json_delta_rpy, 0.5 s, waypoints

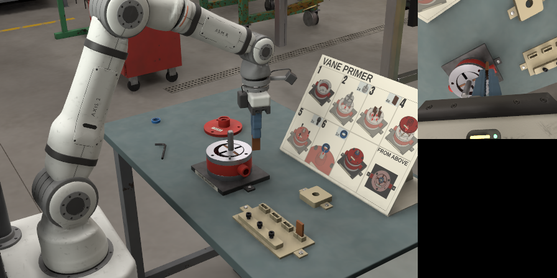R 569 51 998, -1 0 -100, -33 -94 0, 5. Camera -119 -1048 1632, 40 80 -45, 88 -47 -4

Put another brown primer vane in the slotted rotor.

{"arm": {"position": {"x": -12.0, "y": 69.2, "z": -5.3}, "rotation": {"roll": 0.2, "pitch": -0.1, "yaw": 20.0}, "grip": 0.00}}
